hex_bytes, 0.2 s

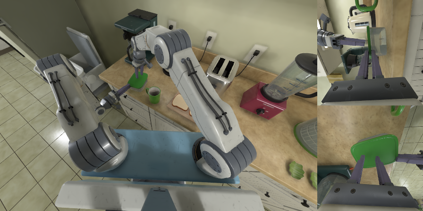R -136 531 571, -16 98 14, -66 0 -75, 33. L -211 566 497, 64 1 76, -1 100 0, 8. Camera 621, 0 86 51, 100 0 0

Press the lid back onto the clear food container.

8217D3865800800800FFF8018067FF800800800FFE
